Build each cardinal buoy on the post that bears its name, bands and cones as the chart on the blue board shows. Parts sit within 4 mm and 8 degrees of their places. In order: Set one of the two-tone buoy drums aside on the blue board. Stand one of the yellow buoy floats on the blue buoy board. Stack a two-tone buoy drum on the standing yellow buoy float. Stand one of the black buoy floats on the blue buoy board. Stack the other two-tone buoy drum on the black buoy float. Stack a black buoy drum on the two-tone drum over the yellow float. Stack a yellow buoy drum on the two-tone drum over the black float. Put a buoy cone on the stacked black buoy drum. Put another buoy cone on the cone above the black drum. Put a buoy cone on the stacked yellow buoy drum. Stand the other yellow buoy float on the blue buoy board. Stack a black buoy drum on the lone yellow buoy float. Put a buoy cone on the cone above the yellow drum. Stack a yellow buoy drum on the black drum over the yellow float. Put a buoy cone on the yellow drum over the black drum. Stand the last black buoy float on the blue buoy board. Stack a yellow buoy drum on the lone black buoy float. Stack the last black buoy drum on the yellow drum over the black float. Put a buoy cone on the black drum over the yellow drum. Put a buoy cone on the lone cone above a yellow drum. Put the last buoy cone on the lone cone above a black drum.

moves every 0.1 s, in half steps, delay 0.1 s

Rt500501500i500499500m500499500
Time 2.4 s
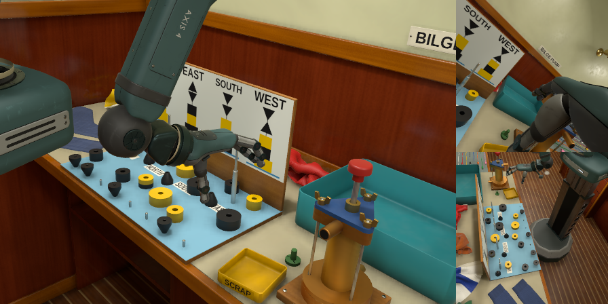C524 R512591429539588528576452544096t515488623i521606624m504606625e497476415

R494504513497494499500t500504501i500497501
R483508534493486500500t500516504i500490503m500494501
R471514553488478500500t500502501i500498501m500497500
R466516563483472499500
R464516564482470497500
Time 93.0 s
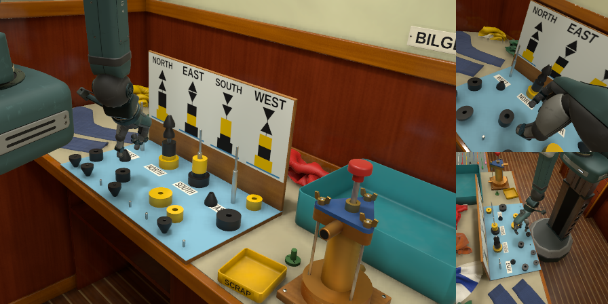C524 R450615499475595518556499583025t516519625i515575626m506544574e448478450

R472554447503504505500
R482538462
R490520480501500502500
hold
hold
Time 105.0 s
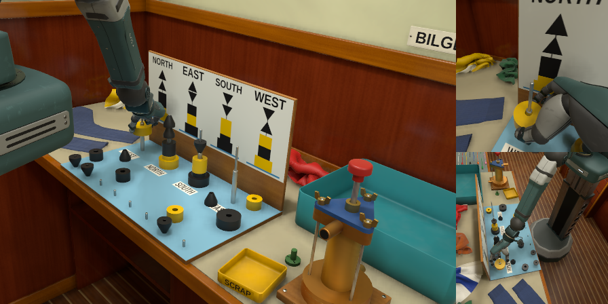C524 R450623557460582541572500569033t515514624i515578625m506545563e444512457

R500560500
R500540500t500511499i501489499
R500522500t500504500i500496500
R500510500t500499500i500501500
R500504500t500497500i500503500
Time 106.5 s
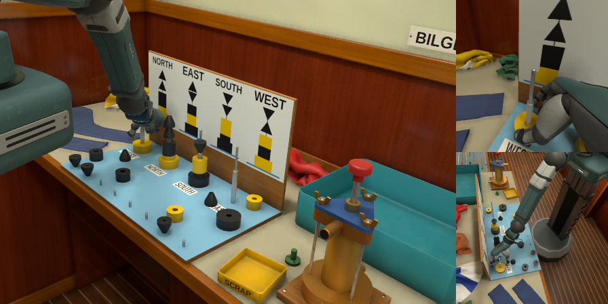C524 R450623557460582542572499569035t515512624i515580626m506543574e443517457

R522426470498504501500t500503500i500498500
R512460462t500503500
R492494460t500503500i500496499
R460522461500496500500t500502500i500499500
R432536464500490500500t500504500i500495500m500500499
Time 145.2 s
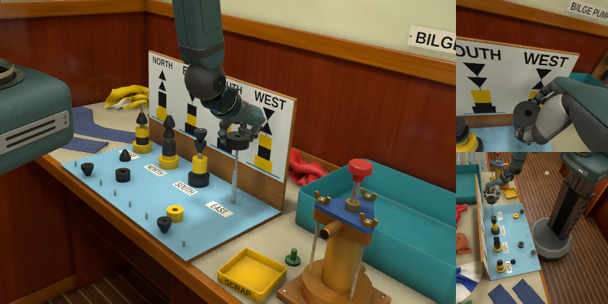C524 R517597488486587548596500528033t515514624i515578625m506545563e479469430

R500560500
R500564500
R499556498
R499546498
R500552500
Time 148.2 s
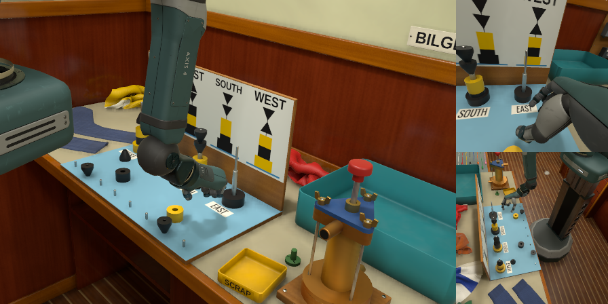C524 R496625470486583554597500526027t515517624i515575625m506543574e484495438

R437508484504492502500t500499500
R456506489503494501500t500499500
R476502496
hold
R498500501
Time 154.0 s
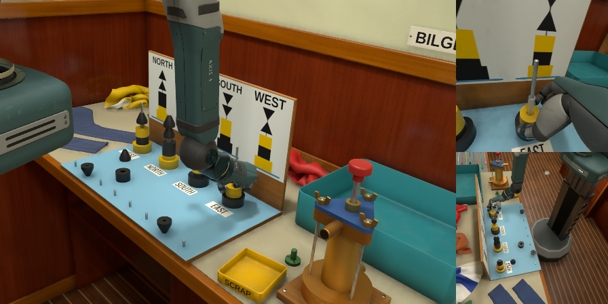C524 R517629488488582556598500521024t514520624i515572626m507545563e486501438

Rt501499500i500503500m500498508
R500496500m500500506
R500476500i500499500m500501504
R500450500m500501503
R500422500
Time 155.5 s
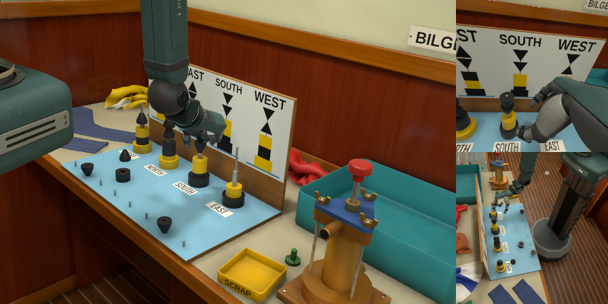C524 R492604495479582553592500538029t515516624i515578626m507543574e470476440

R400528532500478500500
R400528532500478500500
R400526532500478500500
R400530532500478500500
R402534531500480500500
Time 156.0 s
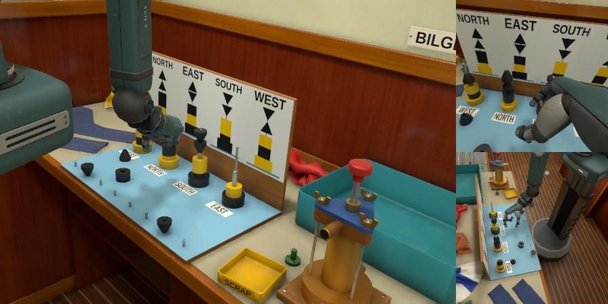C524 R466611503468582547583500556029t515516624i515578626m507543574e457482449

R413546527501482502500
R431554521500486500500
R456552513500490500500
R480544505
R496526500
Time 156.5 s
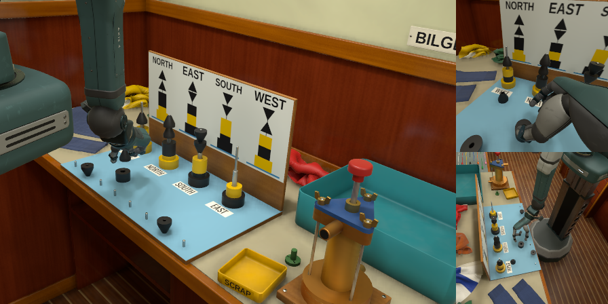C524 R447623509462582542574500568029t515516624i515577626m507543574e446494456

hold
hold
hold
R500516500
R500532500
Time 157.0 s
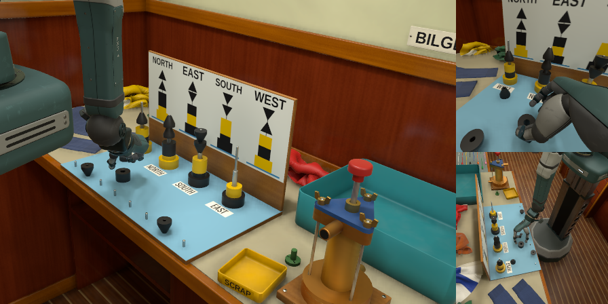C524 R446627509461582542573500568029t515516624i515577626m507543574e445498456

R500536500
R500530500t500505500i500493500
R502520499
R502510499t500505500i500493500
Rt500504500i500493500
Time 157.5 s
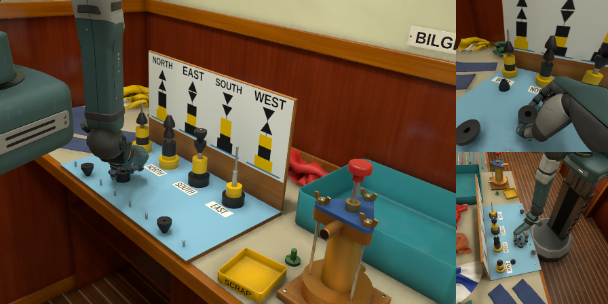C524 R446634510461582542573500568022t515520625i515572626m507543574e445505457

Rt500504500i500493500
R500500500t500503499i501495498
Rt500508498i501491497m500500497
Rt501513497i502488496
Rm500500497
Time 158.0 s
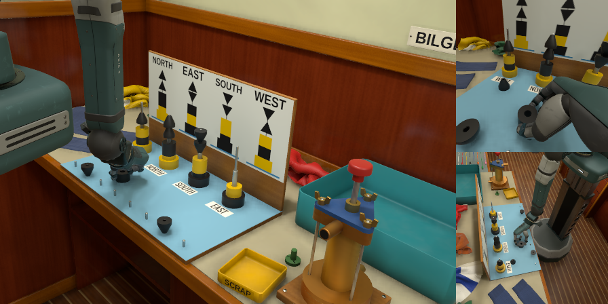C524 R446635509461582542573500568020t515521624i515568625m507544573e446506457

R502496499m500500497
R505480497500502500500m500500497
R516460492501504502500m500500497
R541448480500510500500
R565444468500516500500m500500497
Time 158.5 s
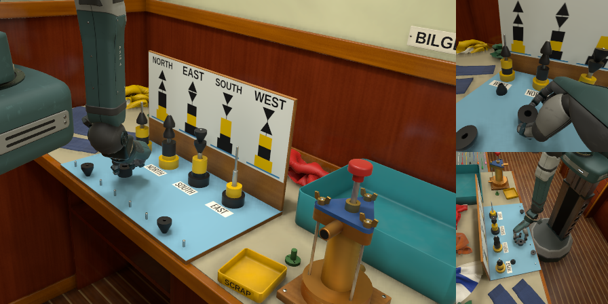C524 R448629508462582543575500566019t515521624i516568625m507544568e447502457

R579444461500520500500
R586446457500520500500
R588448456500522500500m500500497
R588450456500522500500
R589450458500522500500
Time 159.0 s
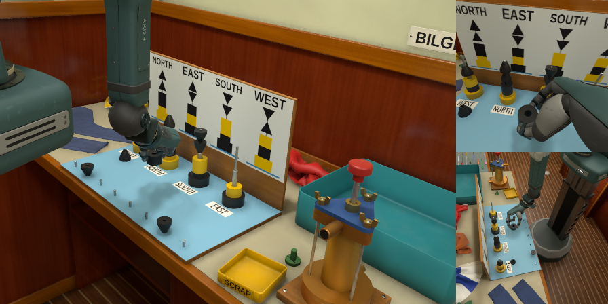C524 R470615498470582550586500551019t515521624i516568625m507544564e459487450

R589448458500522500500m500501499
R590448455498522501500
R590448455497522499500
R590450460499520498500
R593454465500520500500
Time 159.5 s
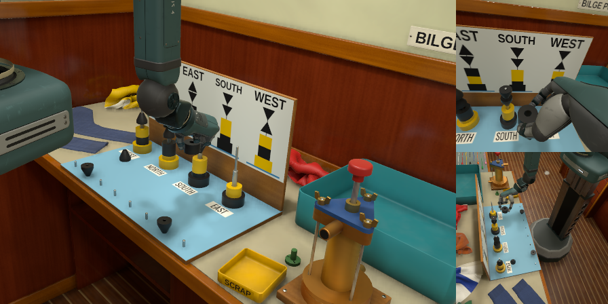C524 R493601487480582554594501534020t515521624i516568625m507545563e471473439

R595462482500518500500
R592472501500516500500
R572488515
R548500522499504498500
R524504513
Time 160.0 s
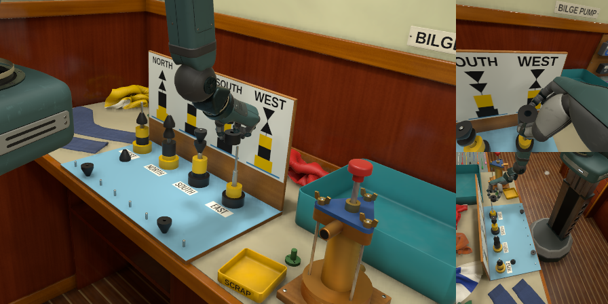C524 R515594486487582556598501521020t515521624i516568625m507545563e478467430

R509502504
hold
hold
R500510500502500499500
R499522503
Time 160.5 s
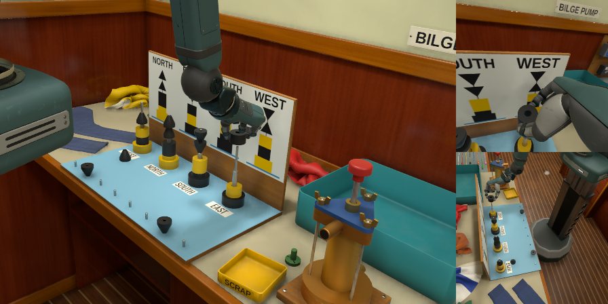C524 R517594487488582556598500521020t515521624i516568625m507545563e479469430

R499536503
R500546500
R500558500
R500564500
R502556499
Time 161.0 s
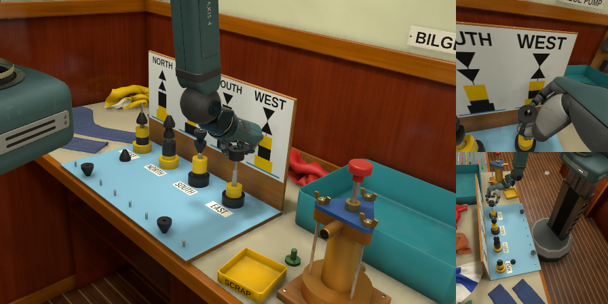C524 R517606488488582556598500521020t515521624i516568625m507545563e482478433

R502544499
R501542497
R499546498
R500542500
R500534500t502509498i501492498
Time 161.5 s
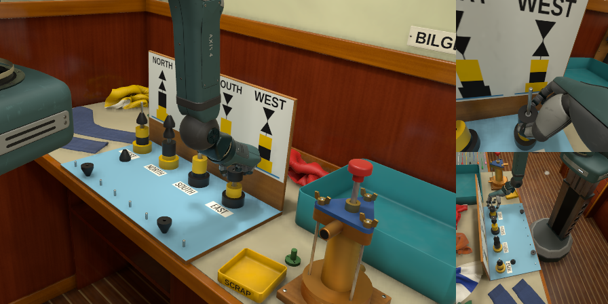C524 R517619487488582556598500521020t515522624i516568625m507545563e485491436

R500520500t500503500i500497500
R500510500t500499500i500501500
Rt500496500i500503500
Rt500495500i500504500
Rt500494500i500507500m500499505
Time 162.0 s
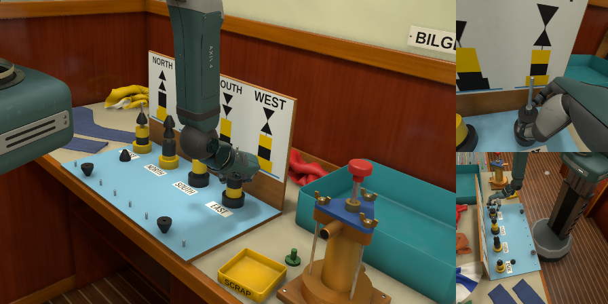C524 R517623488488582556598500521023t515519624i515571625m507545563e485495437

Rt500497500m500498507
Rt500499500m500498508
R502498499t500501500i500501500m499500506
R501482495m499501504
R501466486500502500500m500501503
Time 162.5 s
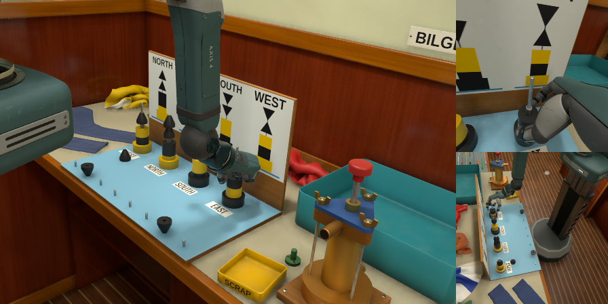C524 R517623487488582556598500521029t515516624i515577625m506543572e485495437

R502468464497504499500t500505500i500496500m500500501
R497480441493502500500t500503500i500497500m500500501
R473494432489498497500t500504500i500496500
R446506434486490497500t500499500i500499500
R427516441484484496500t499500500
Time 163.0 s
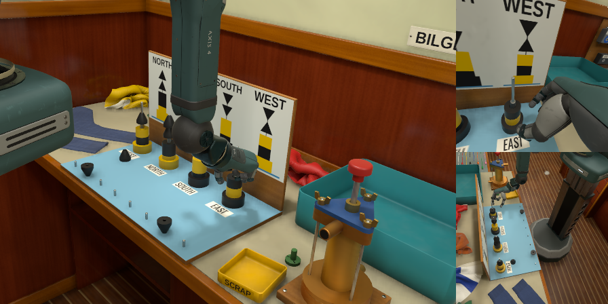C524 R513617474489585552598500521024t515520624i515574625m506543574e487487433

R417520448484480496500t500499500i500501500
R413522450484478496500
R412522451485476495500
R416520455488478496500
R421520459489480497500
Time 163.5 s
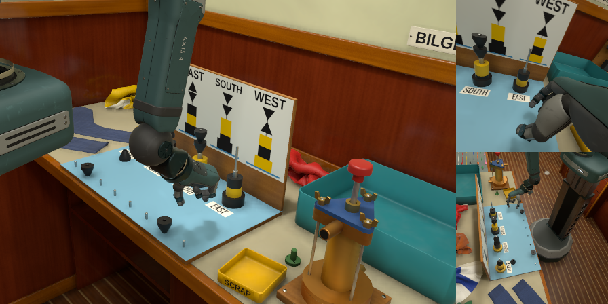C524 R492623460485592537592499539025t515519624i515575625m506543574e484488436

R438516467492484498500
R457510479495488499500
R478506490
R491502496
hold
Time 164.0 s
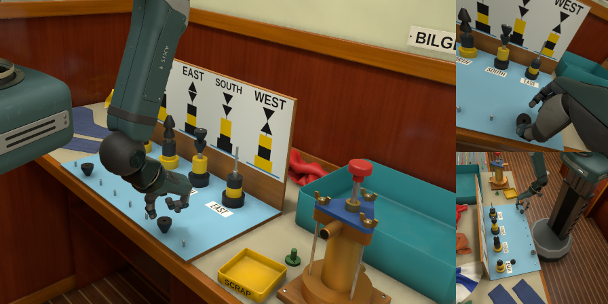C524 R480626453483594530587500549025t515519624i515575625m506543574e480493440

hold
R501512502
R500524500
R500526500
R500522500t500505500i500495500
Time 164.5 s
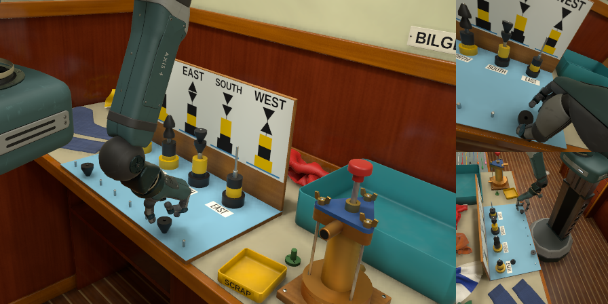C524 R480629453483594530587500549025t515519624i515575625m506543574e480496441

R500516500
R500508500i500495500
Rt500504500i500495500
Rt500503500i500495500
Rt500504500i500495500
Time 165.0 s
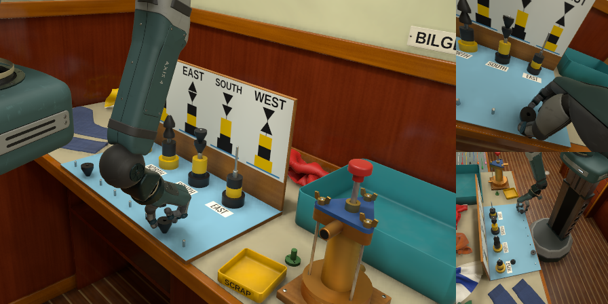C524 R480632453483594530587500549016t515524624i516568626m506543574e481499441

Rt500501500i500498500
Rt500505499i500495498m500500499
Rt501508498i501491497m500500497
R500496500t501510497i501490497
R501474502t501511498i501490498m500500497
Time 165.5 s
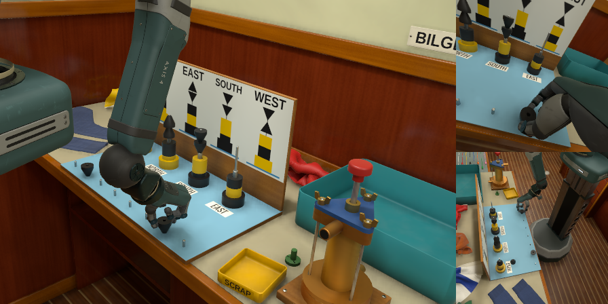C524 R480632453483594530587500549014t515525624i516566625m506543572e481499441

R506450506501500497500m500500497
R521430520m500500497
R538422536500502500500m500500497
R553420550500504500500
R561424554500504500500m500500497
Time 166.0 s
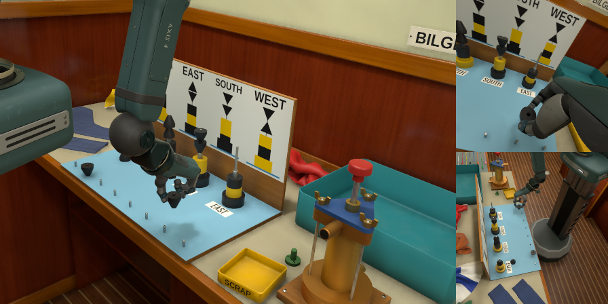C524 R485616458484594530588499548014t515526624i515566625m506544568e479484438

R563426558500504500500
R564428559500504500500m500500497
R567430560
R568436562500502500500
R569450564500504500500t500509497m500501498
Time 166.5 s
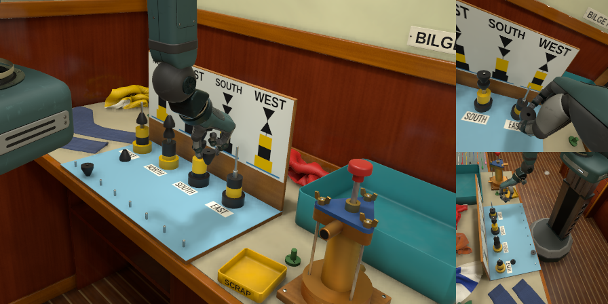C524 R502597474485594531589499545014t515526624i515566625m506544564e476464429

R569466564
R557484552
R542498538
R523504519
hold
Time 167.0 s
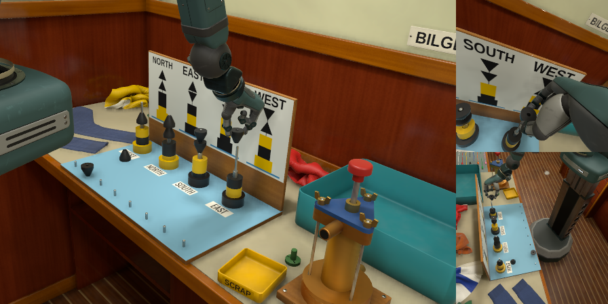C524 R517592487485594531590500544014t515526624i515566625m506545562e476463428

hold
hold
R498506501
R498514504501502502500
R499518503
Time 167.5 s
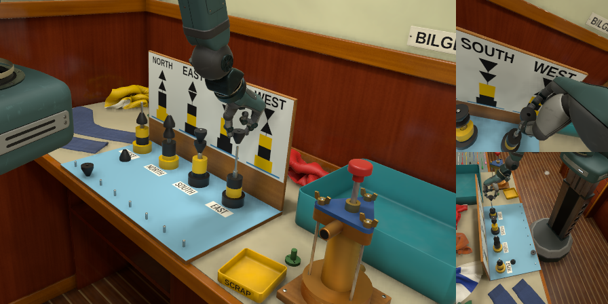C524 R517593488486594531590499543014t515526624i515566625m506545562e477464428

R500520500500500500500
R499528498
R500538500
R500550500
R500556500
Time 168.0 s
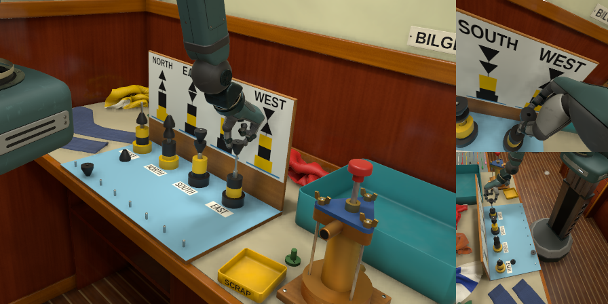C524 R517600488485594531590500543014t514526624i515566625m506545562e479469431

R500548500
R500536500t501507499i501492498
R500520500t500502500i500497500
R500508500t500499500i500501500
Rt500497500i500503500
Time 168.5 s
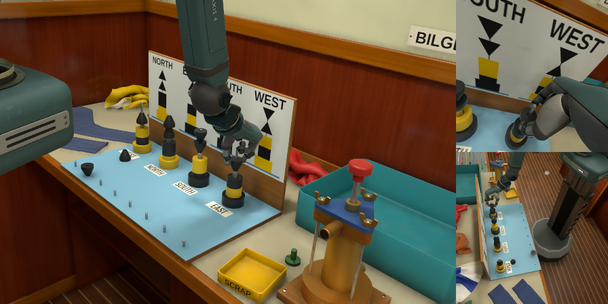C524 R517610488485594531590500543015t514525624i515566626m506545562e481478434

Rt500495500i500505500
R500502500t501493500i500508500m500499505
Rt501497500i500506500m500498507
Rm500498508
R500496500m500500506
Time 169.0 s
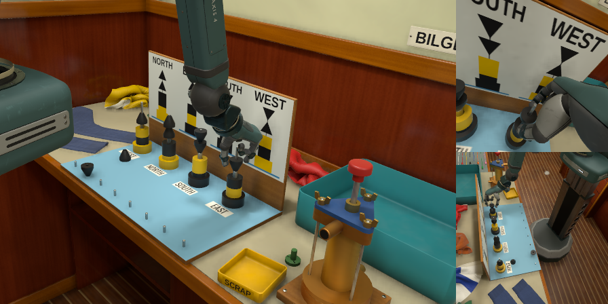C524 R517610488485594531590500543024t515519624i515574626m506543568e482479434

R500478500m500501505
R494460501i500499500
R474460507500494500500
R449476512500490500500
R424498521500486500500
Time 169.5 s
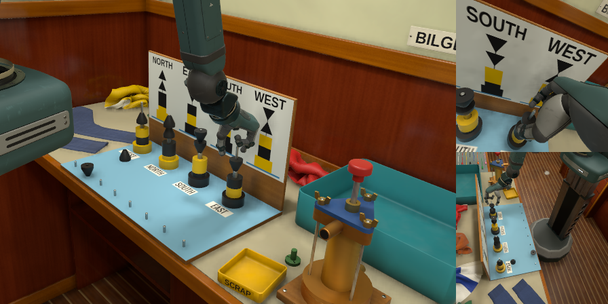C524 R513603489485594531589500546024t515520624i515574626m506543574e479473433

R407514528500482500500
R400524528498480501500
R398526529500478500500
R397526527500478500500
R397528527500478500500
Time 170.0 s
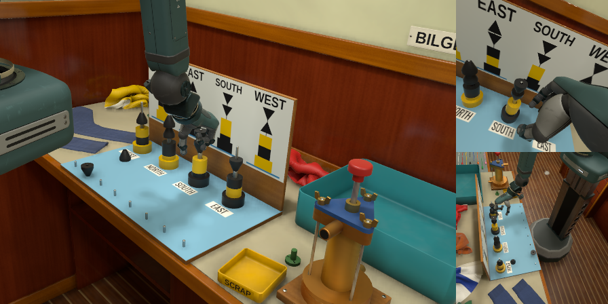C524 R489608495480594528580500560024t515520624i515574626m506543574e469474440

R398526529500478500500
R398526529500478500500
R398526529501478502500
R397528527501478502500
R397526527500478500500
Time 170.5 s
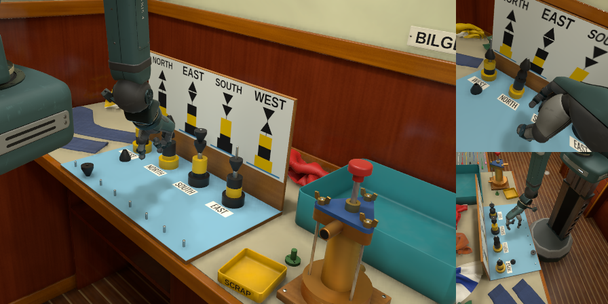C524 R462615502475594523566500575024t515520624i515574626m506543574e456480449

R397526527498478501500
R397526527498478501500
R397526527500478500500
R403524526501480502500
R411524523501482502500
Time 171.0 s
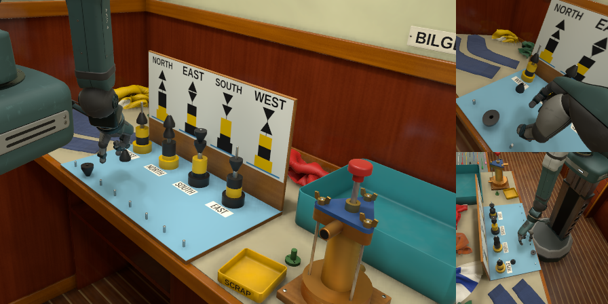C524 R436622509471594516549500587024t515520624i515574626m506543574e440487455

R430518519500486500500
R449512512500490500500
R472506508
hold
R497500499500500500500
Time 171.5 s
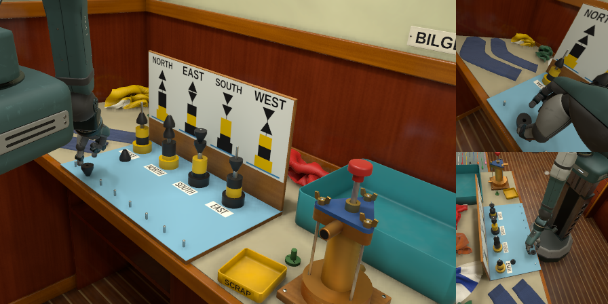C524 R422626513469594513541501591024t515520624i515574626m506543574e430492456

hold
R500500500
R500510500502500499500
R502522499
R502526499
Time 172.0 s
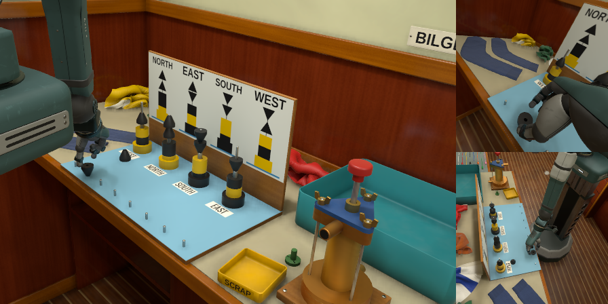C524 R422628512469594514541500591024t515520624i515574626m506543574e430493457

R501522497t500504501i500494500
R500514500
R500508500i500494500
Rt500505500i500494500
Rt500506500i500494500
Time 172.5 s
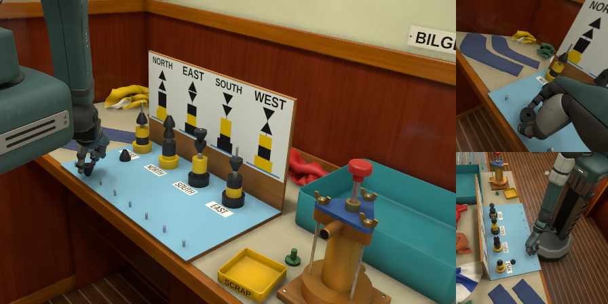C524 R422632512469594514541500591017t515523625i515568626m506543574e430498458

Rt500506500i500493500
Rt500504499i500495499
Rt501507498i502492497m500500498
Rt501511497i502488496m500500497
R500498500t501512497m500500497
